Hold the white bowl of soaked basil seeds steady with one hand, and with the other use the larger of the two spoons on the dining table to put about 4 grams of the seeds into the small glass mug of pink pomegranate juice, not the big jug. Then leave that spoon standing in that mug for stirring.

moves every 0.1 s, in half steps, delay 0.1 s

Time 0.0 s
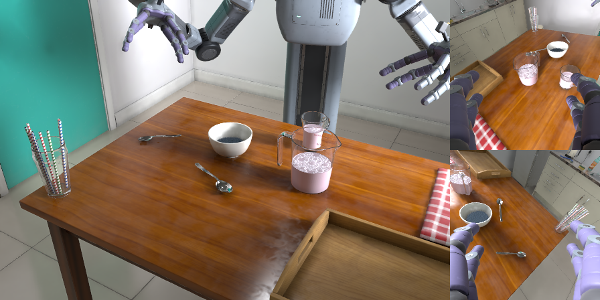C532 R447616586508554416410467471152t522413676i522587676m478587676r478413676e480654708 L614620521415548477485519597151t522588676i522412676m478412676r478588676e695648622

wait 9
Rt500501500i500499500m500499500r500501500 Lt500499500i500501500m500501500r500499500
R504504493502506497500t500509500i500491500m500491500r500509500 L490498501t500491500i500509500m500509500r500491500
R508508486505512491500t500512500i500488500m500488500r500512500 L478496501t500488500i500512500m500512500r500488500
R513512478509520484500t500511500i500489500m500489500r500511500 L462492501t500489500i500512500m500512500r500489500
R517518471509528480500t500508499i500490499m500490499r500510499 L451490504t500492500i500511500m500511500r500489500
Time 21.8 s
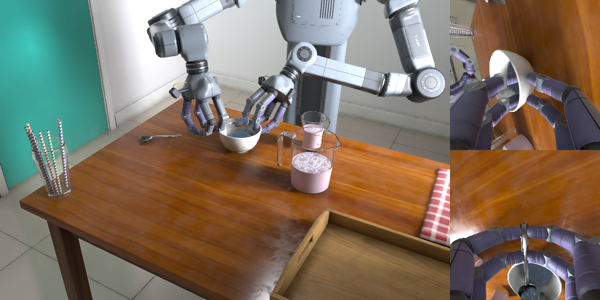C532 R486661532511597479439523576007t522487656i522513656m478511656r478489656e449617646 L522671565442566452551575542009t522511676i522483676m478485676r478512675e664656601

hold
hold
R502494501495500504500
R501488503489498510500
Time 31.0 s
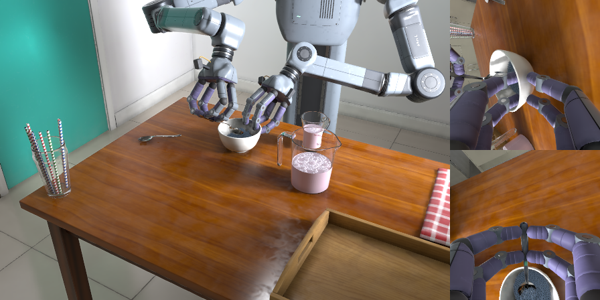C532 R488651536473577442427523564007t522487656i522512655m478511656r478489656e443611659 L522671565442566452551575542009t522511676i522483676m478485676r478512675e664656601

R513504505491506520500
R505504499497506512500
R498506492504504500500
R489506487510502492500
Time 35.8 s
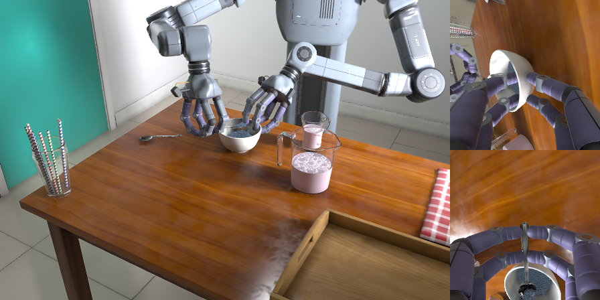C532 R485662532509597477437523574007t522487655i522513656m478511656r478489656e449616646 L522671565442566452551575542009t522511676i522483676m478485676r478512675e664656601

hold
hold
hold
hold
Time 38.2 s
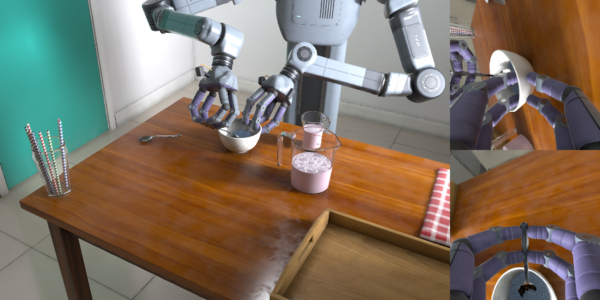C532 R488658536481576438424529558007t522487655i522513656m478511656r478489656e442610665 L522671565442566452551575542009t522511676i522483676m478485676r478512675e664656601

R490510497515500483500
R489508491519502479500
R488508488522502478500
R490506485524504479500
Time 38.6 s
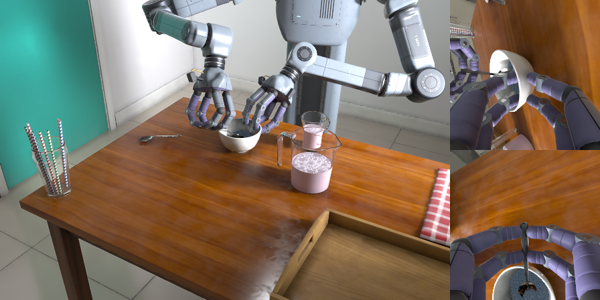C532 R486660535493586449429532563007t522487655i522513656m478511656r478489656e443612662 L522671565442566452551575542009t522511676i522483676m478485676r478512675e664656601

R493504484528504480500
R496502484529504482500
R498500487528504484500
R501496491528504488500
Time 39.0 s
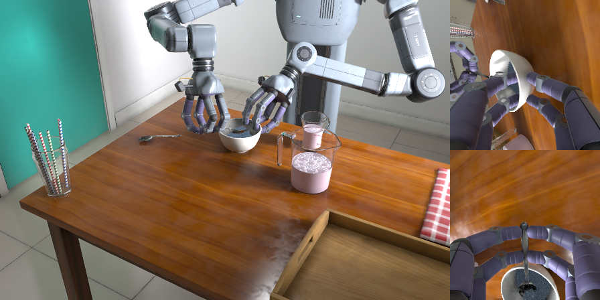C532 R485662533503594465435528571007t522487655i522513656m478511656r478489656e445614654 L522671565442566452551575542009t522511676i522483676m478485676r478512675e664656601

R501492494523504493500
R502494497517502494500
hold
R502498501
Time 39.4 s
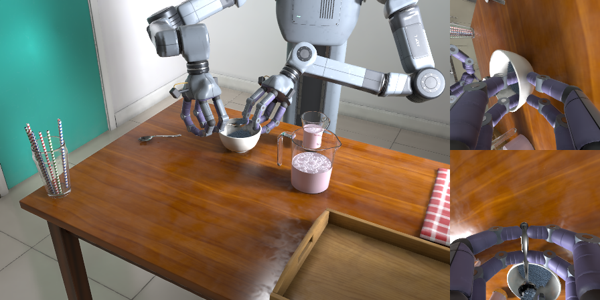C532 R486661532510598482439520576007t522487655i522513656m478511656r478489656e449615644 L522671565442566452551575542009t522511676i522483676m478485676r478512675e664656601

hold
hold
hold
R500496500494500503500
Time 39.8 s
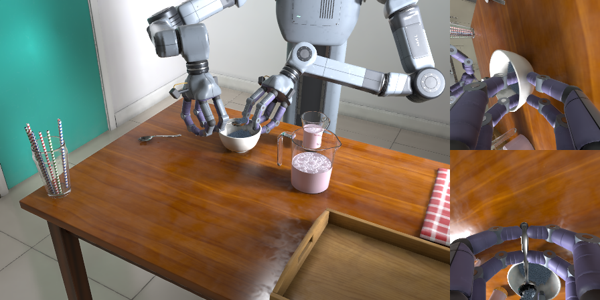C532 R486661532510598483439520576007t522487655i522513656m478511656r478489656e450615644 L522671565442566452551575542009t522511676i522483676m478485676r478512675e664656601

R499492502489500507500
R501486503481498512500
R502482504475496515500
R502480504471496518500
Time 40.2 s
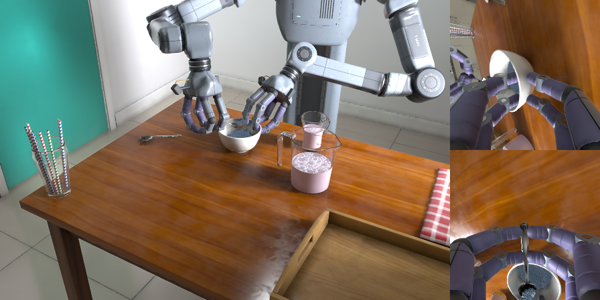C532 R485659532505597475437523574007t522487655i522513656m478511656r478489656e448614647 L522671565442566452551575542009t522511676i522483676m478485676r478512675e664656601

R502480504470496519500
R503482506472496520500
R507486509473496521500
R512494512475496522500
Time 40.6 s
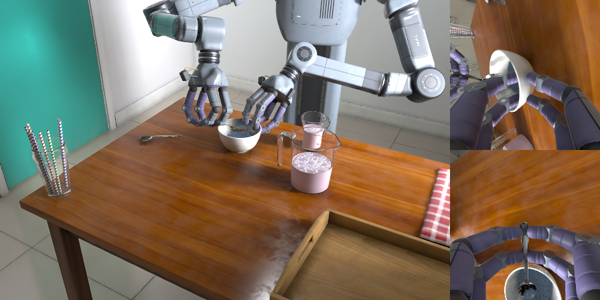C532 R485655532492588454431529567007t522487655i522513656m478511656r478489656e444611656 L522671565442566452551575542009t522511676i522483676m478485676r478512675e664656601

R516500512476496521500
R515506514481496517500
R511510513486496512500
R507512511491496507500
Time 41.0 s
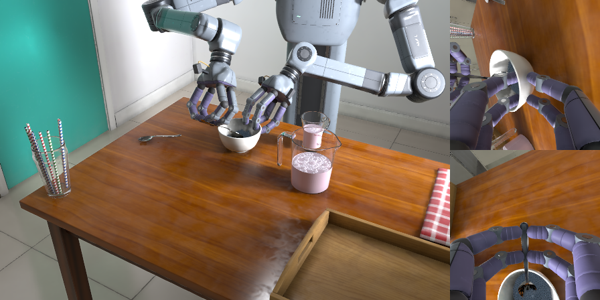C532 R488654534481577439425529559007t522487655i522513656m478511656r478489656e442610663 L522671565442566452551575542009t522511676i522483676m478485676r478512675e664656601

R504514509497498501500
R501514510501498494500
R498514511505500491500
R495512509508500491500
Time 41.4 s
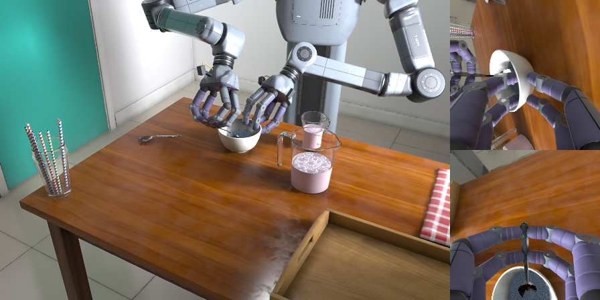C532 R489657536482575436423530557007t522487655i522513656m478511656r478489656e441609666 L522671565442566452551575542009t522511676i522483676m478485676r478512675e664656601

R494512506510500487500
R491510499516500481500
R490508494519502479500
R488506488523502477500
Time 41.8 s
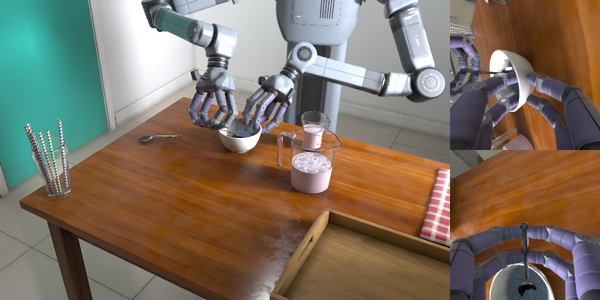C532 R487660537491582444427533560007t522487655i522513656m478511656r478489656e441609666 L522671565442566452551575542009t522511676i522483676m478485676r478512675e664656601

R489506484527504479500
R491504481528504480500
R493502480530504481500
R497498482530504485500
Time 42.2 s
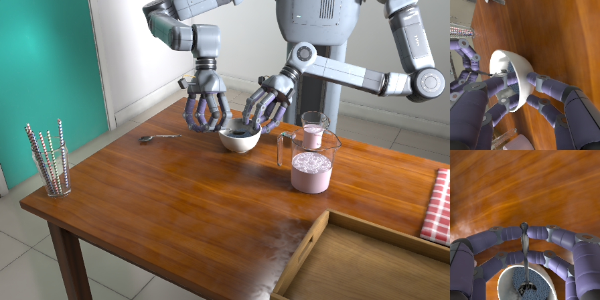C532 R486662534503592462434531569007t522487655i522513656m478511656r478489656e444613656 L522671565442566452551575542009t522511676i522483676m478485676r478512675e664656601

R499494486529504489500
R502492489523504493500
R502492492516504496500
R501496498510502499500
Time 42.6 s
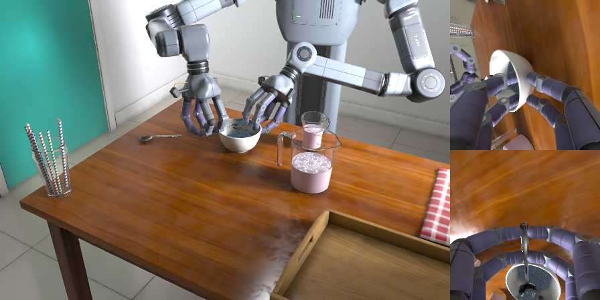C532 R486661532510597479438523575007t522487655i522513656m478511656r478489656e448614646 L522671565442566452551575542009t522511676i522483676m478485676r478512675e664656601

hold
hold
hold
hold
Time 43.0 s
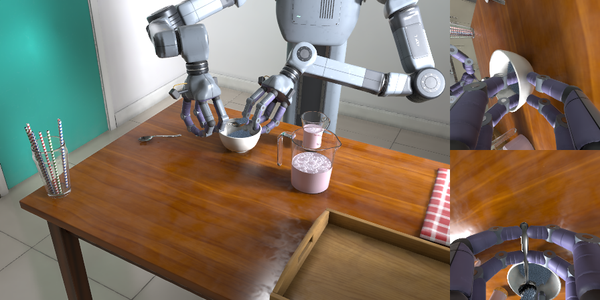C532 R486661532510598483439520577007t522487655i522513656m478511656r478489656e449614644 L522671565442566452551575542009t522511676i522483676m478485676r478512675e664656601

hold
R503488499
R507474500502498501500
R514460496503496502500
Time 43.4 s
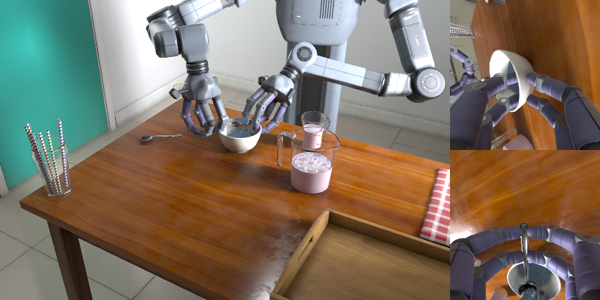C532 R486659532510598483439520577007t522487655i522513656m478511656r478489656e449613643 L522671565442566452551575542009t522511676i522483676m478485676r478512675e664656601

R520452493505492503500
R528442488504486505500
R537440485506480506500
R546444481506472506500 Li501504498m501504498
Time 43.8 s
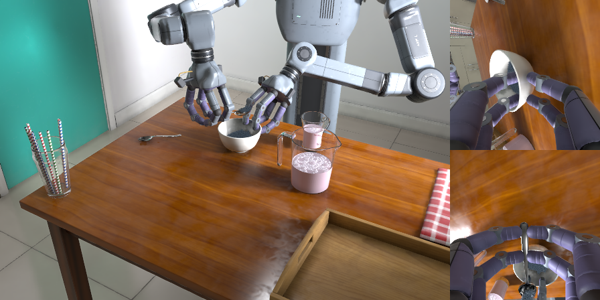C532 R491649530508599487432516572007t522487655i522513656m478511656r478489656e452610634 L522671565442566452551575542009t522511676i522483676m478485676r478512675e664656601

R552450479504468505500 Li501504499m501504499
R556456480504464505500 Li501504499m501504499
R559460479504462505500 Li501504499m501504499
R565464480503462506500e532466449 Li501504498m501505498
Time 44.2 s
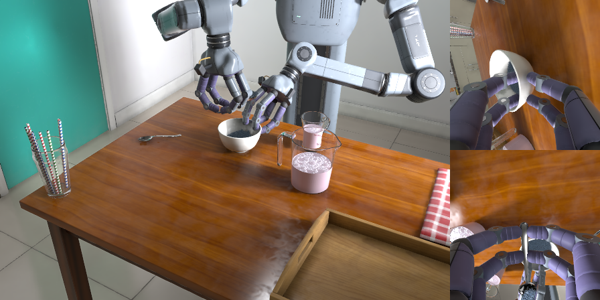C532 R501639527507599492418511556007t522487655i522513656m478511656r478489656e457607625 L522671565442566452551575542009t522511676i522483676m478485676r478512675e664656601

R567468484503464506500e528458456 Li501504498m501505498
R568472487501462505500e529458459 Li501504498m501505498
R571476491501462505500e531466463 Li501504498m501504498
R573480494501462505500e532466465 Li501504499m501504499
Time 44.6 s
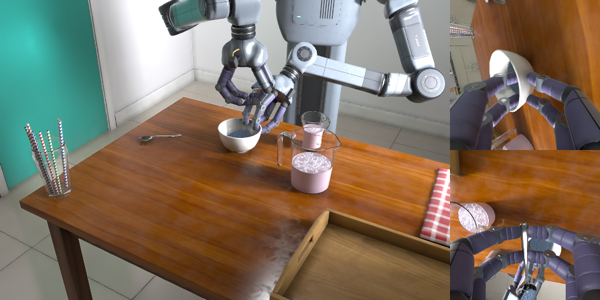C532 R515632523504600496405506530007t522487655i522513656m478511656r478489656e464598615 L522671565442566452551575542009t522511676i522483676m478486676r478512675e664656601

R574482497501462505500e530460469 Li501504499m501504499
R574484500499462506500 Li501504499m501504499e503496495
R575488503499464506500 Li501504498m501505498
R576492505500462504500 Li501504498m501505498
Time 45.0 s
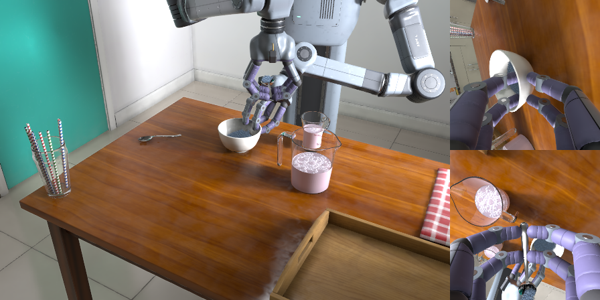C532 R533628522500600497400500498007t522487655i522513656m478511656r478489656e474590606 L522671565442566452551575542009t522511676i522483676m478485676r478512675e664655601

R577496508500462504500e533470475 Li501504498m501505498
R576498512499462506500 Li501504499m501504498
R575498514497462505500 Li501504499m501504498
R573504518497462505500 Li501504499m501504498
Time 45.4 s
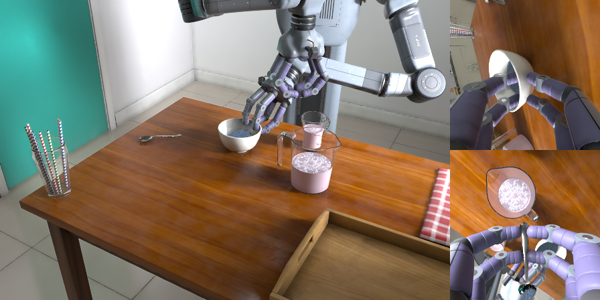C532 R549627524496600496405495469007t522487655i522513656m478511656r478489656e481586601 L522671565442566452551575542009t522511676i522483676m478486676r478512675e664655601

R572508519497462505500 Li501504498m501504498
R572510524498462503500 Li501504498m501504498
R569512525499462502500 Li501504498m501504498
R565516527499462502500 Li501504499m501505499
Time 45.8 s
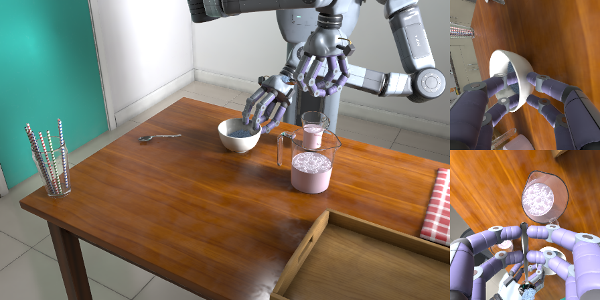C532 R565629529495600492418491443007t522487655i522513656m478511656r478489656e488585597 L522671565442566452551575542009t522511676i522484676m478485675r478512675e664655601

R563520530499462502500 Li501504499m501505499
R562522532500462500500 Li501504499m501505499
R560524533500462500500 Li501504498m501504498
R553526536500462500500 Li501504498m501504498
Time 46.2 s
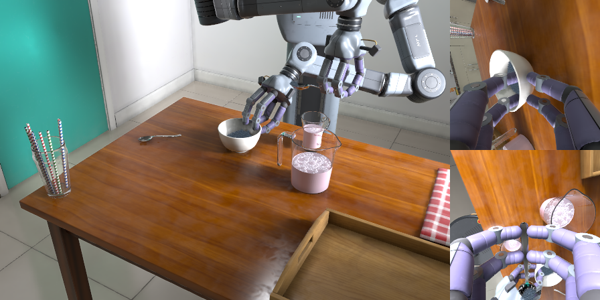C532 R577633534496599490435490424007t522487655i522513656m478511656r478489656e492587596 L522671565442566452551575542009t522511676i522483676m478486676r478512675e664655601

R550528537500462500500 Li501504498m501504498
R546532536500464500500 Li501504499m501505498
R542534534501466498500 Li501504499m501505498
R539534532501468498500 Li501504499m501505498
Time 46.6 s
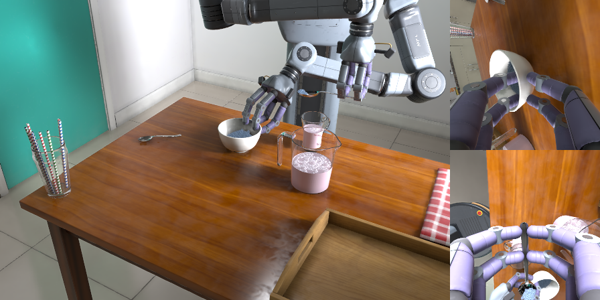C532 R590641543499599489462489408007t522487655i522513656m478511656r478489656e496590594 L522671565442566452551575542009t522511676i522483676m478486676r478512675e664655601

R532534528500474500500 Li501504498m501504498
R527532521500480500500m500496497 Li501504498m501504498
R521530515500486500500 Li501504498m501504498
R516524509500492500500 Li501504499m501505499
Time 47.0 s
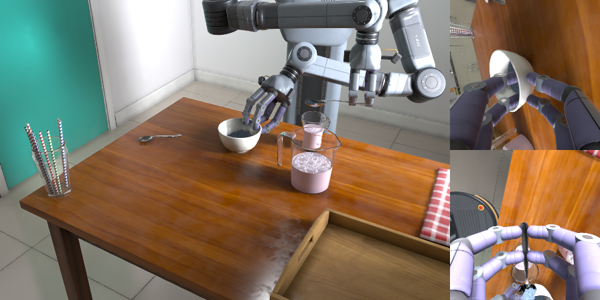C532 R596647548501599489478490403007t522487655i522513656m478511656r478489656e498593594 L522671565442566452551575542009t522511676i522484676m478485676r478512675e664655601

R509514505500496500500 Li501504499m501505499
R503506502 Li501504499m501505499
Li501504499m501504498
Li501504499m501504498
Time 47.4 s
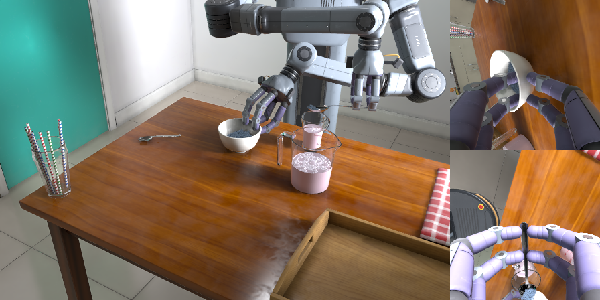C532 R599651549501599489483490402007t522487655i522513656m478511656r478489656e499594594 L522671565442566452551575542009t522511676i522483676m478486676r478512675e664655601

Li501504498m501504498
R499498502 Li501504498m501505498
R497494501500498493500 Li501504498m501505498
R495490501499498486500 Li501504499m501505498
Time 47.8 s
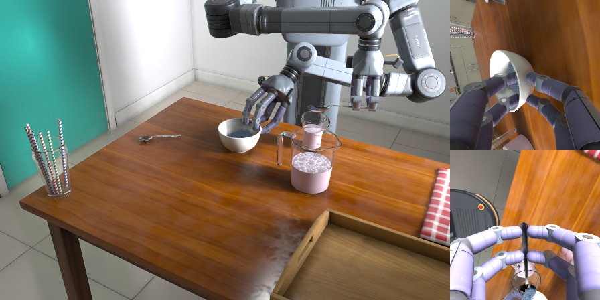C532 R598651549501599489482490402007t522487655i522513656m478511656r478489656e499594594 L522671565442566452551575542009t522511676i522484676m478486676r478512675e664655601

R489484503500500477500 Li501504499m501505498
R486478504499500469500 Li501504499m501504498
R485474503500498465500 Li501504498m501504498
R482476503499498462500 Li501504498m501504498
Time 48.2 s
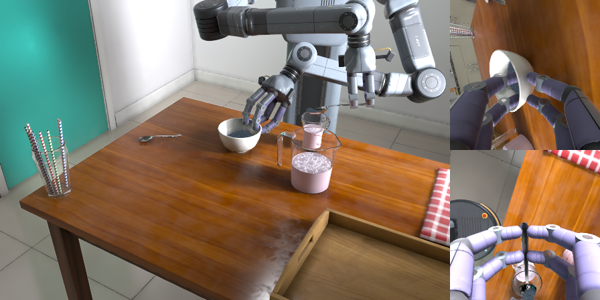C532 R597648549518598489482492402007t522487655i522513656m478511656r478489656e489598598 L522671565442566452551575542009t522511676i522483676m478486676r478512675e664655601

R479478504499498462500 Li502504498m501504498
R477480503499498462500 Li502504499m501505499
R475484504497498461500 Li502504499m501505499
R472486504497498461500 Li502504499m501505499
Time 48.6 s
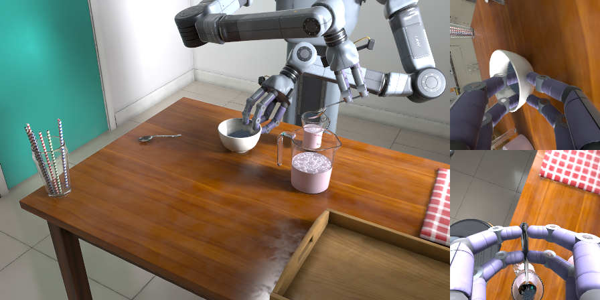C532 R593642550548587488482497402007t522487655i522513656m478511656r478489656e471610612 L522671565442566452551575542009t522511676i522483676m478485676r478512675e664655601

R469486505497498461500 Li502504498m501505498
R467490504497496461500 Li502504498m501504498
R466496506497496461500 Li502504498m501504498
R466500506496498463500 Li502504499m501504498
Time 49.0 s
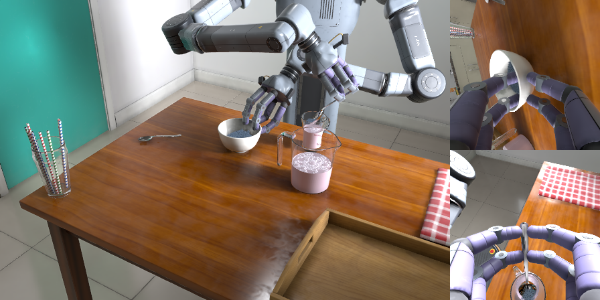C532 R588639551568572487483499401007t522487655i522513656m478512656r478489656e463618624 L522671565442566452551575542009t522511676i522484676m478486676r478512675e664655601

R466504506496498463500 Li502504499m501504498
R466510506497498466500 Li502504499m501504498
R472516504498498476500 Li502504498m501504498
R482522503497498485500 Li502504498m501505498
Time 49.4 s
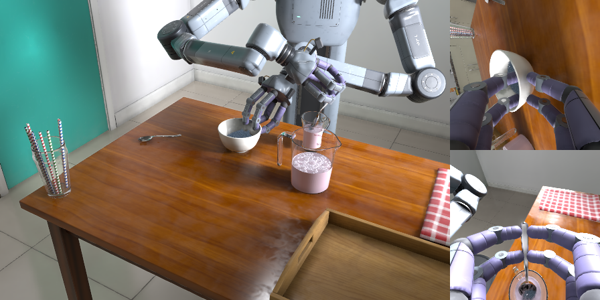C532 R581639552585551487484501401007t522487655i522513656m478512656r478489656e458628640 L522671565442566452551575542009t522511676i522483676m478486676r478512675e664655601

R493524500499500495500 Li502504499m501505499
R500526500501500503500 Li502504499m501504499
R504522500502500508500 Li502504499m501504499
R507520500501500510500 Li502504498m501504498
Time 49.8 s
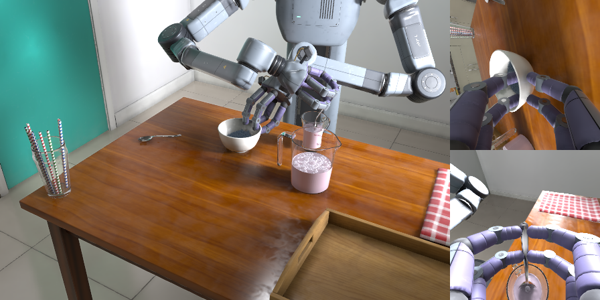C532 R579644552588546487485501401007t522487656i522513656m478512656r478489656e457631644 L522671565442566452551575542009t522511676i522483676m478486676r478512675e664655601

R510516499503500511500 Li502504498m501505498
R510516499503500511500 Li502504498m501505498
R507510500501500510500 Li502504499m501504498
R504508500500500507500 Li502504499m501504498
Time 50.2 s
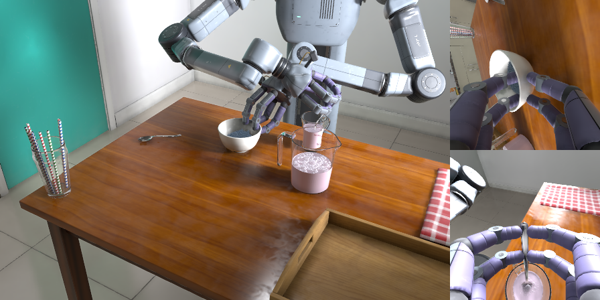C532 R580648552584553488485501401007t522487656i522513656m478512656r478489656e458630641 L522671565442566452551575542009t522511676i522484676m478486676r478512675e664655601

Li502504499m501504498
Li502504498m501504498
Li502504498m501504498
Li502504499m501504499
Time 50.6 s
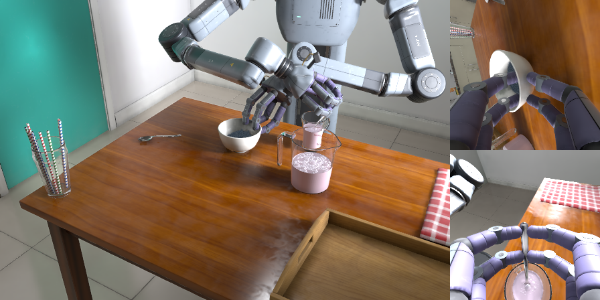C532 R581649552582555488485501401007t522487656i522513656m478512656r478489656e458629640 L522671565442566452551575542009t522511676i522483676m478486676r478512675e664655601

Li502504499m501504499
Li502504499m501504499
Li502504498m501505498
Li502504498m501505498
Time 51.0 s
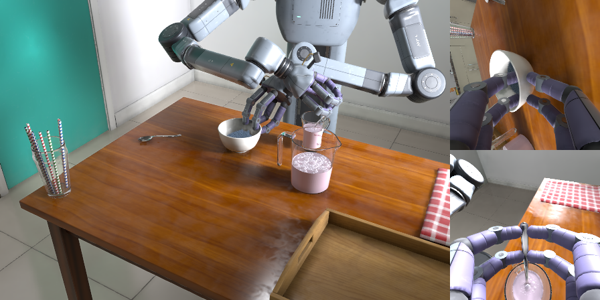C532 R581649552582555488485501401007t522487656i522513656m478511656r478489656e458629640 L522671565442566452551575542009t522511676i522483676m478485676r478512675e664655601

Li502504498m501505498
Li502504498m501504498
Li502504499m501504498
Li502504499m501504498
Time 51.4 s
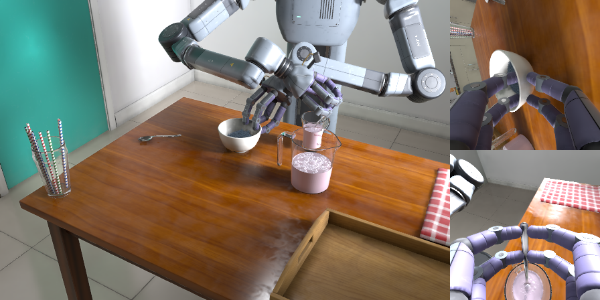C532 R581649552582555488485501401007t522487656i522513656m478512656r478489656e458629640 L522671565442566452551575542009t522511676i522484676m478486676r478512675e664655601

Li502504499m501504499
Li502504499m501504499
Rt500502499i500496498m500497498 Lt500498499i501503499m501504499r500498500
Rt500501499i500498499m500499499r500501499 Lt500499500i501501500m500501500r500499500
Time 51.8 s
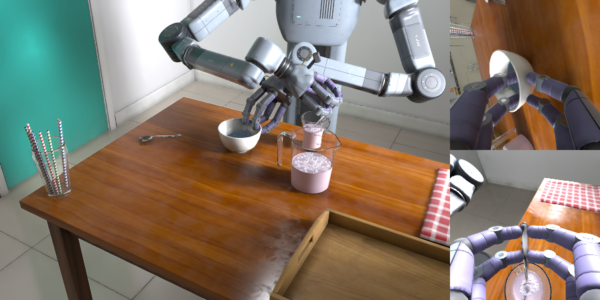C532 R581649552582555488485501401007t522487655i522513656m478512656r478489656e458629640 L522671565442566452551575542009t522511676i522483676m478485676r478512675e664655601

Rt500499500i500501500m500501500r500499500 Lt500501500i500499500m500499500r500501500
Rt500498500i500502500m500502500r500498500 Lt500502500i500498500m500498500r500502500
Rt500496500i500504500m500504500r500496500 Lt500504500i500497500m500497500r500504500
Rt500495500i500505500m500505500r500495500 Lt500505500i500496499m500496499r500505500
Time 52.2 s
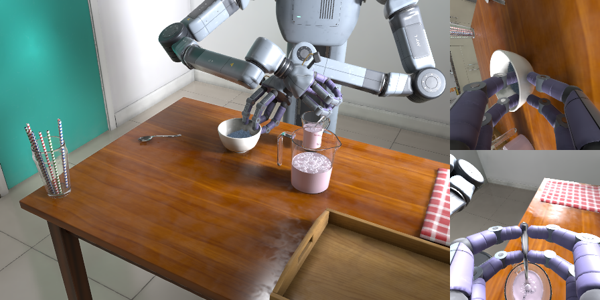C532 R581649552582555488485501401008t522486655i522513656m478512656r478488656e458629640 L522671565442566452551575542011t522512676i522482677m478484676r478513676e664655601

Rt500489501i500511500m500512500r500488500 Lt500513500i500489499m500489499r500512500
Rt500491501 Lt500512500i500491500m500491500r500511500
Li500495500
Rt500499500
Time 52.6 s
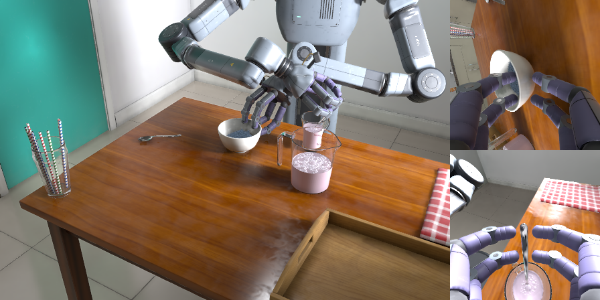C532 R581649552582555488485501401027t522476656i522522656m478522656r478478656e458629640 L522671565442566452551575542030t522523676i522474676m478476675r478522676e664655601

hold
hold
hold
hold
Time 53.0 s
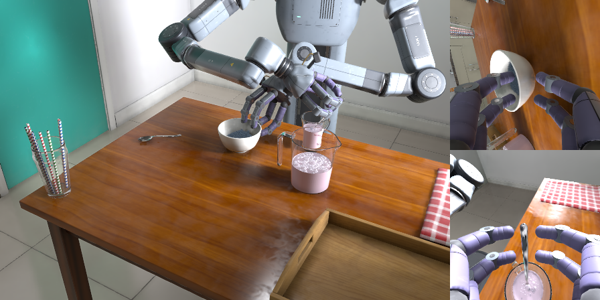C532 R581649552582555488485501401031t522475656i522525656m478525656r478475656e458629640 L522671565442566452551575542035t522527676i522473676m478474676r478526676e664655601

hold
R497498501
R495496501
R489492503
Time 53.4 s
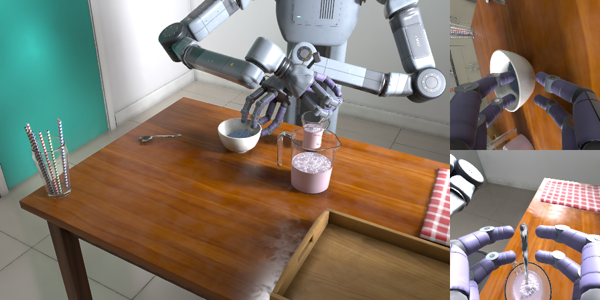C532 R581649552582555488485501401031t522475656i522525656m478525656r478475656e458629640 L522671565442566452551575542035t522527676i522473676m478474676r478526676e664655601

R482488503
R475482504
R468478502
R465474500 L502498501
